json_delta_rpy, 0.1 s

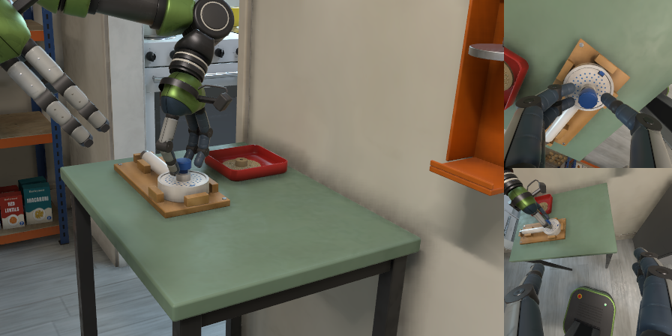R 404 -55 1091, 57 29 -77, 31 -94 -13, 126, tips 0 -75 146, 12 74 147, -12 74 147. L 573 216 921, 1 1 -100, -69 -73 -1, 37, tips 0 27 145, 12 -26 146, -12 -26 146. Base. Camera 440 -747 1256, 24 91 -33, 97 -24 3

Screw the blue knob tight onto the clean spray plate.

{"left": {"rotation": {"roll": 0.0, "pitch": 0.0, "yaw": 11.9}}}
